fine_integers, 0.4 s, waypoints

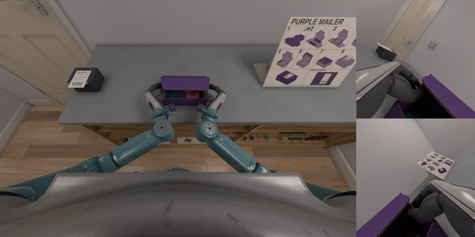R 529 -136 865, 94 32 -14, 33 -94 10, 0, tips 15 36 124, 19 51 125, 5 50 125. L 533 75 864, 92 -36 -14, -37 -92 -10, 0, tips 16 -38 124, 21 -52 124, 4 -51 125. Base. Head 0 63. Camera 156 0 1278, 45 0 -89, 0 -100 0
52864,-13575,86483,-22152,-4790,-19542,0,1483,3633,12371,1935,5129,12510,506,5022,12497,53284,7486,86352,21894,-5239,19304,0,1563,-3776,12391,2143,-5219,12407,434,-5102,12532,0,0,0,-4,11012

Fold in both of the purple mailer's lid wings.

52946,-13179,86257,-22149,-4930,-19365,468,1512,3306,12415,1932,5388,12571,507,5384,12536,53350,7163,86134,21901,-5351,19139,0,1577,-5379,11807,2037,-4306,12018,438,-4480,12154,3,0,0,-7,11011
